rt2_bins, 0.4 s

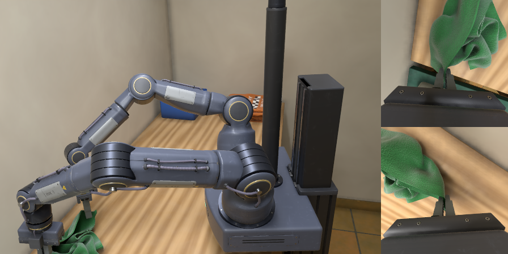R 591 -5 59, -5 13 -99, 35 -93 -13, 4. L 652 204 67, 10 0 -99, -99 1 -10, 5. Base. Camera 166 941 809, 5 -91 -41, -100 -3 -5

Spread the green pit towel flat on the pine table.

0 119 118 185 126 125 159 243 114 122 184 128 131 128 245 128 128 128
